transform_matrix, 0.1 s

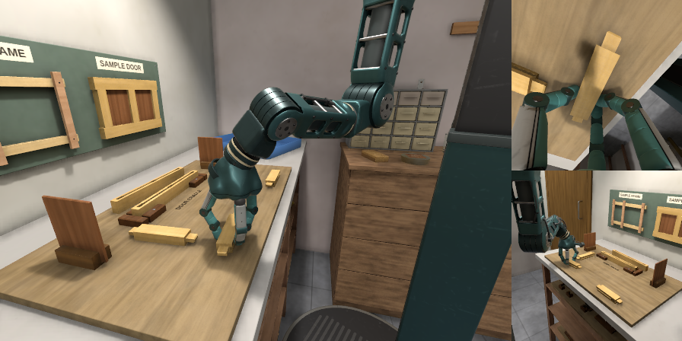R 211 322 851, 0 0 -100, -90 -44 0, 18, tips 0 -37 153, 5 3 150, -7 4 152. Base. Camera -72 597 1118, 61 -72 -32, -76 -65 -1
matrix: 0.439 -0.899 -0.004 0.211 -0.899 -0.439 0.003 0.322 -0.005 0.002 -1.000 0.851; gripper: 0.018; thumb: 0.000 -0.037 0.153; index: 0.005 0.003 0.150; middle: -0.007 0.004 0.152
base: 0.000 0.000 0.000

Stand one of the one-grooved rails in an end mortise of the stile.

matrix: 0.438 -0.899 -0.004 0.210 -0.899 -0.438 0.003 0.321 -0.004 0.003 -1.000 0.851; gripper: 0.003; thumb: 0.000 -0.016 0.146; index: -0.009 -0.007 0.140; middle: 0.011 -0.009 0.139
